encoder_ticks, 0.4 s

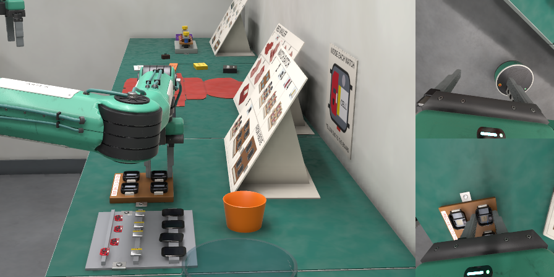R joints 81 41 -86 103 83 -90 -3, 576 -176 30, 0 0 -100, 91 -42 0, 37. L joints 7 100 10 107 105 -103 19, 429 545 241, 0 0 -100, 0 -100 0, 110. Torso joints 528. Base. Camera 20 -1449 537, 45 84 -30, 88 -47 0
2971,2511,1074,3222,2993,1026,2012,37,2129,3181,2164,3269,3239,872,2267,110,528,0,0,2048

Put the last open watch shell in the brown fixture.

2970,2511,1073,3221,2992,1027,2012,50,2129,3181,2164,3269,3239,871,2268,110,528,0,0,2048
